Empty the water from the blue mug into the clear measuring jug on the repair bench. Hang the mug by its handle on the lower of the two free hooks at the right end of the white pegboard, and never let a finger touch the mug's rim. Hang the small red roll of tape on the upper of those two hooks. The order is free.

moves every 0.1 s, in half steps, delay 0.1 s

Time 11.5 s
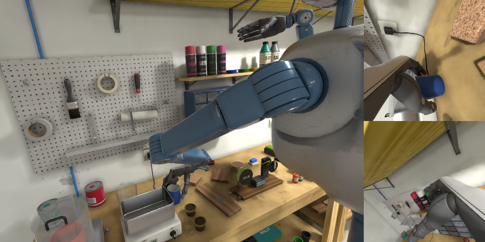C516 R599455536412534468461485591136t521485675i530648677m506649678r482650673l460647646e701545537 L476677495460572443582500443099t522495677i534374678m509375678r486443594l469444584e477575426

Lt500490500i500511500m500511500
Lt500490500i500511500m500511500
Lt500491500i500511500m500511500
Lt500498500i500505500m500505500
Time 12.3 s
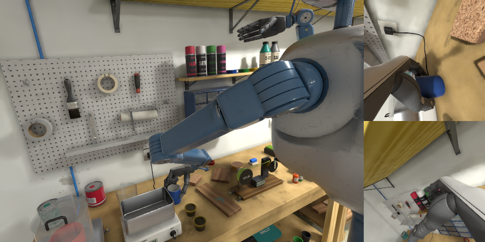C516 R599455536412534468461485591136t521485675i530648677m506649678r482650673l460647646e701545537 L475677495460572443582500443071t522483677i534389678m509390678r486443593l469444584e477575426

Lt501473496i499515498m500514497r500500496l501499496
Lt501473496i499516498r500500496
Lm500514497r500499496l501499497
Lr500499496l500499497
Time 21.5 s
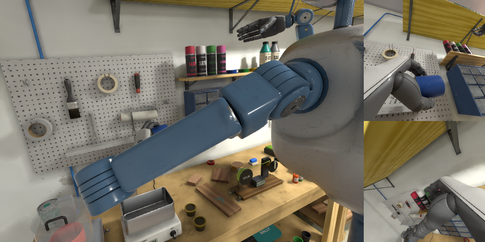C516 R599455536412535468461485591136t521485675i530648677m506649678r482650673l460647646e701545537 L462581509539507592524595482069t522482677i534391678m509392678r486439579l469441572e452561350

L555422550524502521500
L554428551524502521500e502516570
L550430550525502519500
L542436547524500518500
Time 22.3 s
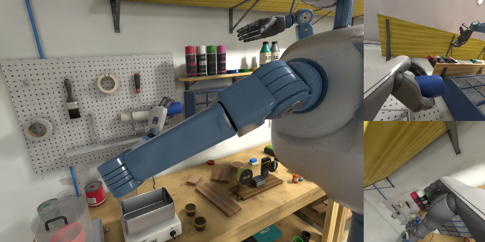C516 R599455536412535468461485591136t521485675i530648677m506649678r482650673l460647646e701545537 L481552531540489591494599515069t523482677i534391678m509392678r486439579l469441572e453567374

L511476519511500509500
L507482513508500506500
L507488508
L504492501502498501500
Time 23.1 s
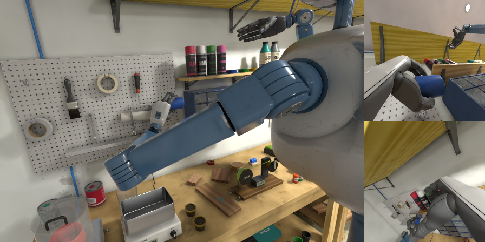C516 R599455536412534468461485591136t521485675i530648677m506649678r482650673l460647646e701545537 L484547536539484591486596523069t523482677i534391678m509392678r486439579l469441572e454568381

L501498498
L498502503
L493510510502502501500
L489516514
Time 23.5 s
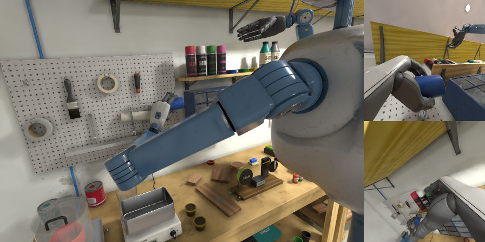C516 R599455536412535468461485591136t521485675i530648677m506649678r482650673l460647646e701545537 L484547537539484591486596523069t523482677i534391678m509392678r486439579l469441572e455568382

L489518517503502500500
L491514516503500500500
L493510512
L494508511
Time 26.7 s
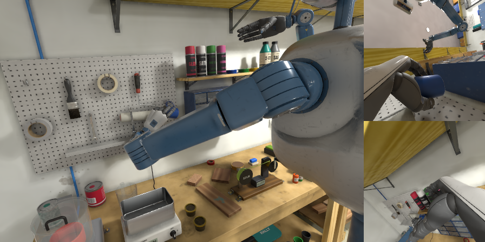C516 R599455536412534468461485591136t521485675i530648677m506649678r482650673l460647646e701545537 L474563552538479590442570541071t521482677i534389678m509390679r486439579l469441572e461567408

Lt501501500m500500499
Lt501502500i500497500m500498500
Lt501506500i500492500m500492500r500502503l501502503
Lt501509500i500490500m500488500r500501505l500502505
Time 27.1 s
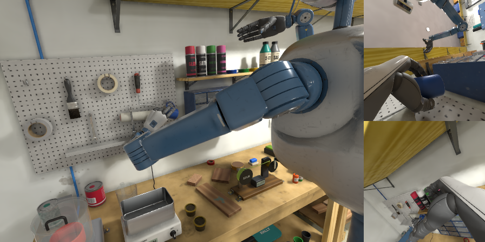C516 R599455536412534468461485591136t521485675i530648677m506649678r482650673l460647646e701545537 L474564551538479590442570541075t520485677i534388678m509388678r486439579l469441572e461567408

Lt501512500i500489500m500488500r500504507l501503508
Lt500511500i500490500m500489500r500502508l501502507
Lt500505500r500500506l501500504
Lt500500499r500499505l501500502
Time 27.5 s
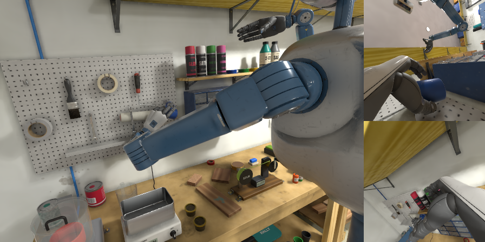C516 R599455536412534468461485591136t521485675i530648677m506649678r482650673l460647646e701545537 L474564551538479590442570541101t521497677i534375678m509375678r486443587l469444580e461567408

Lt500497500r500500503l500500503
Lt500497500r500500503
Lr500501502
Ll501500501
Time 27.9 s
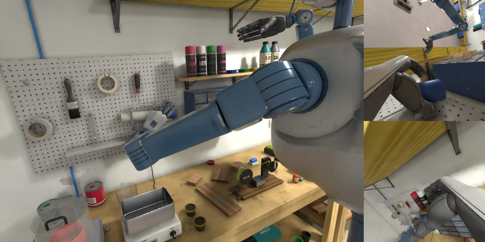C516 R599455536412534468461485591136t521485675i530648677m506649678r482650673l460647646e701545537 L474564551538480590442571541105t521497676i534372678m509371678r486442592l469444583e461567408

Lt500497501
Lr500500501
hold
Lt499497500
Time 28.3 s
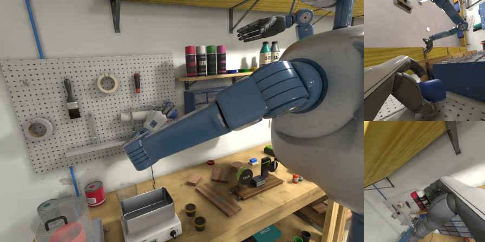C516 R599455536412534468461485591136t521485675i530648677m506649678r482650673l460647646e701545537 L474564551538480590442571540104t522496677i534372678m509371678r486443593l470444584e461567408

hold
Ri501500500r500495501
Ri502500500m501500500r500467498l502482507
Ri503500500m502500500r502419471l506440504
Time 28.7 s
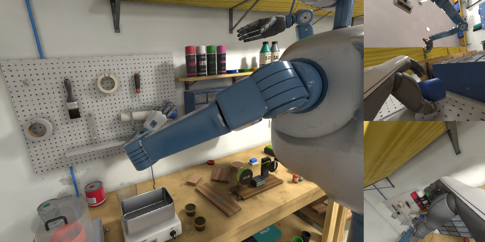C516 R599455536412534468461485591136t521485675i530648677m506649678r482649673l460647646e701545537 L474564551538480590442571540103t522495677i534372678m509371678r486443594l470444584e461567408

Rm503500500r503416436l510412472
Rr503446427l508430436
Ri501500500r501485450l503468439
Rr501499481l501497468 Lt498499500
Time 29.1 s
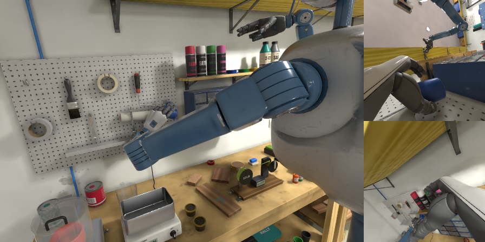C516 R599455536412534468461485591136t521484675i533648677m508649678r485557614l469558621e701545537 L474564551538480590442571540103t522495677i534372678m509371678r486443594l470444584e461567408

Rr500501495l500503492
R499500494t500502501i500495501m500498500r501501498l501501495 L501498496
R494504491494502498500t500506501i500491501m500494500 L497502485
R487510485486504495500t500509502i500489501m500491500r500500499 L493506472
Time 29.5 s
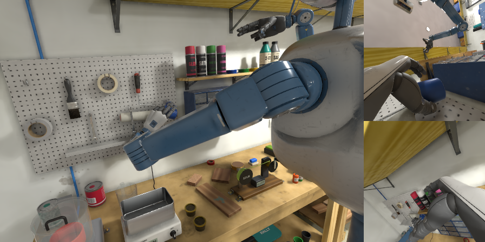C516 R599455536412535468461485591136t521484675i534647677m509649678r486557595l469556588e701545537 L474564551538480590442571541103t521496677i534372678m509371678r486443594l470444584e461567408

R474518475479504491500t500511501i500490500m500489500 L488510456t500499500
R463524469474506488500t500511501i500490500m500489500 L487512445t501500500
R454534465471506485500i500490500m500489500 L486512439t501501500
R450542464469506484500i500489500m500489500e467482513 L490512434e487500457
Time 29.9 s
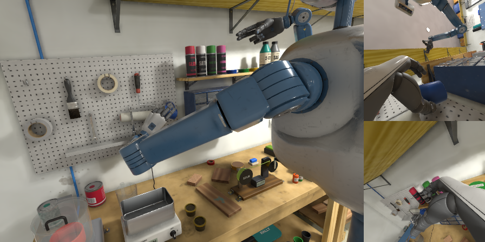C516 R594459532412534466464501593117t521496678i533633678m509637678r486557594l470555585e700542539 L472567544538480590442571540102t520495677i534372678m509371678r486443594l470444584e459568400

R448548465469508481500t500501498i500490500m500489500e459484514 L493512430e486498452
R447552467470508480500t500504499i500496500m500490500e456484514 L494512422e487498445
R444560465471506478500t500508500i500497500m500495500 L492512411e487496435
R442568463471504478500t500510500m500497500e478480509 L490510401e486492429
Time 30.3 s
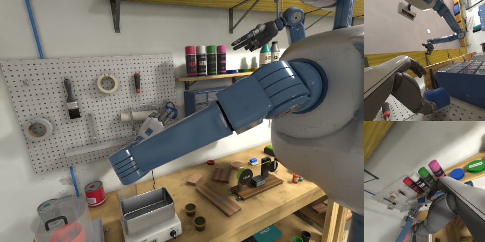C516 R582470525415537463471527592099t522502677i533621678m509623678r486557594l470555585e693538541 L470570529537480591441571540103t521495677i534372678m509371678r486443594l470444584e455567386

R441572465473506477500t500501500i500499500e488478506 L484504399e488486430
R444576467474506478500t500506500i500495499m500494499r500500498l500500498 L479498403e490484437
R445580470477504477500t499500500i500499500m500499500r500499500l501500500e461500505 L477498412e491482446
R444582475480504477500t500504500r500500501e475490506 L478500423
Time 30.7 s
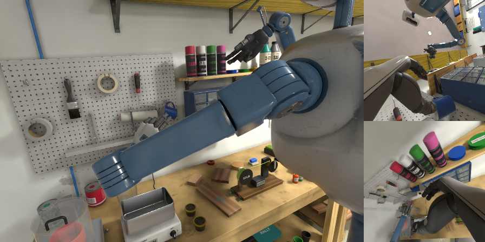C516 R569487517419541458481550584089t522508677i533619678m509619678r486557593l470555585e688534543 L466571508537480591441571540103t521495677i534372678m509371678r486443594l470444584e451563367

R446582479481504478500i500503500m500503500r500500501l500500501e474494505 L481498435
R451586482483504479500t500503500i500501500 L487496445
R452588484486504479500 L491496456
R452588484487504480500 L494498462
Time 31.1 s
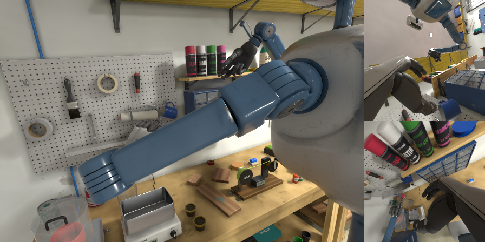C516 R557506512425547453493565576086t522512677i533620678m509620678r486557594l470555585e681535544 L461571493537480591442571540103t521495677i534372678m509371678r486443594l470444584e450559356

R452588484489504481500e451520498 L496496472
R454588488492504481500e469500501 L499496482
R456590492493504480500e469500501 L502496491500500500500
R459590494495504481500e461514498
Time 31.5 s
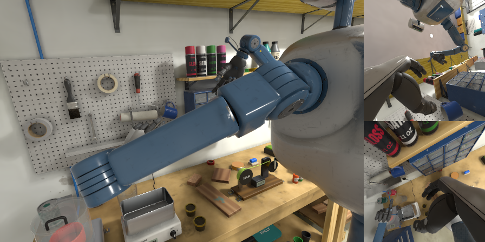C516 R545526508431553450505572570085t521513677i533620678m509620677r486557594l469555585e672538544 L459571487538480590442571540103t521495677i534372678m509371678r486443594l470444584e449557351

R461594495496504482500
R461594498496504482500
R463594499498504483500
R466594502501504483500
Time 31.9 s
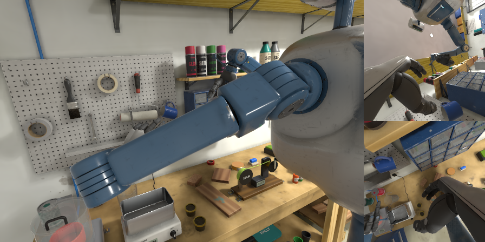C516 R536547508438560449516573566085t521513677i533619678m509620677r486557594l469555585e664542543 L459571487538480590442571540103t521495677i534372678m509371678r486443594l470444584e449556351

R468596506502506484500
R471596508503506482500
R474596511505506484500
R475596513507506485500
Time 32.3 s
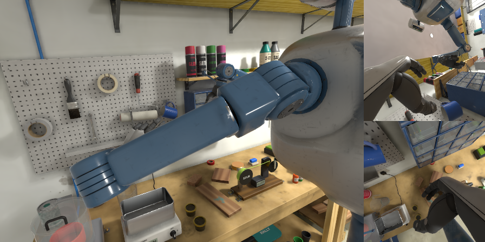C516 R529570509445567450528571565085t521513677i533619678m509620677r486557594l469555585e655548541 L459571487538480590442571540103t521495677i534372678m509371678r486443594l470444584e449556351

R477596517508508483500e459530484
R480596523509508484500
R485596523512508484500
R488596526514508485500
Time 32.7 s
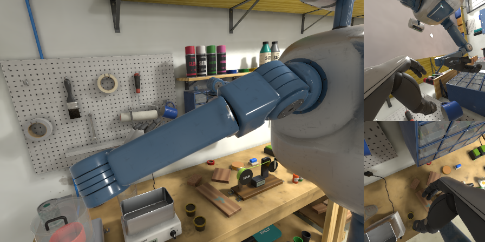C516 R523592513452576456539564567085t521513677i533619678m509620677r486557594l469555585e648554538 L459571487538480590442571540103t521495677i534372678m509371678r486443594l470444584e449556351

R491594531514510485500
R493594535515510487500
R498592539517510488500
R501592541518512486500e467524480
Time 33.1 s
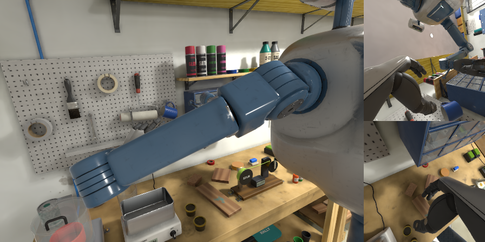C516 R521614520459584465549552570085t521513677i533619678m509620677r486557594l469555585e641557535 L459571487538480590442571540103t521495677i534372678m509371678r486443594l470444584e449556351

R506590545520514487500e467526480
R511588549521514489500e470524480
R514584554521514489500
R517582556523514490500
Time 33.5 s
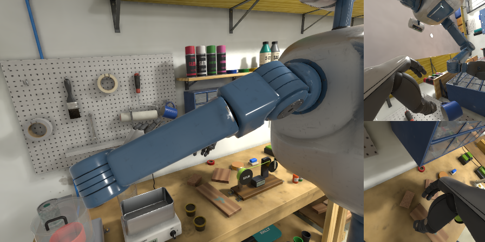C516 R522635530466592480559538571085t521513677i533619678m509620677r486557594l469555585e636563531 L459572487538480590442571540103t521495677i534372678m509371678r486443594l470444584e449556351

R522580557524514491500
R527576561524514491500
R530568563523516493500
R531564562524516495500
